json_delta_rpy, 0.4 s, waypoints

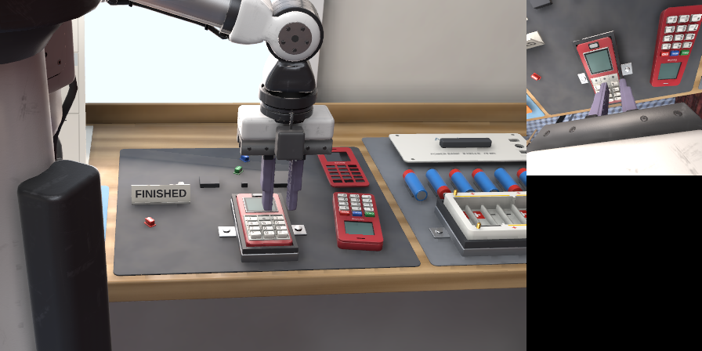R 691 -59 55, 0 0 -100, 54 -84 0, 20. Base. Camera -143 -391 554, 82 35 -46, 42 -91 5

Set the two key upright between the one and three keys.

{"arm": {"position": {"x": 6.7, "y": 23.7, "z": 23.5}, "rotation": {"roll": 0.0, "pitch": -0.1, "yaw": -12.1}}, "base": {"forward": -0.1, "left": 0.0, "turn_left": 0.0}}
